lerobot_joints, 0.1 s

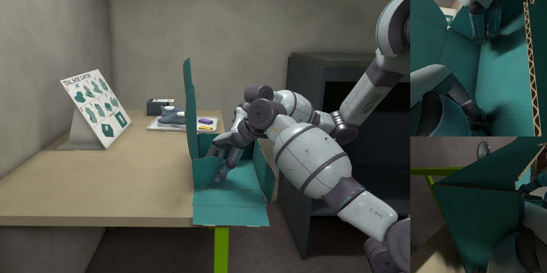R joints 38 33 -17 119 44 -68 -85, 690 -189 815, 76 -14 -63, -6 96 -28, 11, tips 20 47 151, 30 80 153, 5 75 155. L joints 47 19 -34 117 13 -78 -17, 680 28 806, 36 25 -90, -62 78 -3, 0, tips 22 -46 153, 31 -62 153, 7 -66 154. Torso joints 434. Base. Camera 636 969 1217, 7 -95 -29, -100 -8 1
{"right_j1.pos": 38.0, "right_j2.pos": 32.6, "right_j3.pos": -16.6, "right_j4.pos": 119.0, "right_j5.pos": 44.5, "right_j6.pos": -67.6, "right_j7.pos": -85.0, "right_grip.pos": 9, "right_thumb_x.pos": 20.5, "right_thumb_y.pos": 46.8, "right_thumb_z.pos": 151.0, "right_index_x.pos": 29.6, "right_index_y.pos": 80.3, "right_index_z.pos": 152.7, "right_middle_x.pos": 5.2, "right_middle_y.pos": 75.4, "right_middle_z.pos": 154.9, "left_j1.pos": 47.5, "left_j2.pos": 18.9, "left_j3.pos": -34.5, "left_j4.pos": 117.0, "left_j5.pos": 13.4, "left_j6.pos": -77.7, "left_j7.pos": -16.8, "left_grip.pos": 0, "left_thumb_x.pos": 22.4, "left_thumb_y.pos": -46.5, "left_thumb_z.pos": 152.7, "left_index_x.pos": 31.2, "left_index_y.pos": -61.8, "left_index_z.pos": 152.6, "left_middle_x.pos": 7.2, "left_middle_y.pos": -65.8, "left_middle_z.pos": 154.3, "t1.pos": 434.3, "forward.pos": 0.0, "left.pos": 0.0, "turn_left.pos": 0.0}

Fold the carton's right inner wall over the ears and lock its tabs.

{"right_j1.pos": 35.0, "right_j2.pos": 31.6, "right_j3.pos": -18.2, "right_j4.pos": 119.7, "right_j5.pos": 33.9, "right_j6.pos": -62.8, "right_j7.pos": -85.9, "right_grip.pos": 0, "right_thumb_x.pos": 25.8, "right_thumb_y.pos": 75.8, "right_thumb_z.pos": 138.4, "right_index_x.pos": 29.6, "right_index_y.pos": 59.7, "right_index_z.pos": 146.7, "right_middle_x.pos": 6.1, "right_middle_y.pos": 63.1, "right_middle_z.pos": 149.1, "left_j1.pos": 47.3, "left_j2.pos": 18.9, "left_j3.pos": -35.2, "left_j4.pos": 115.5, "left_j5.pos": 13.3, "left_j6.pos": -77.1, "left_j7.pos": -17.4, "left_grip.pos": 0, "left_thumb_x.pos": 26.6, "left_thumb_y.pos": -82.3, "left_thumb_z.pos": 136.3, "left_index_x.pos": 28.3, "left_index_y.pos": -43.5, "left_index_z.pos": 143.5, "left_middle_x.pos": 7.1, "left_middle_y.pos": -54.1, "left_middle_z.pos": 147.3, "t1.pos": 432.5, "forward.pos": 0.0, "left.pos": 0.0, "turn_left.pos": 0.0}
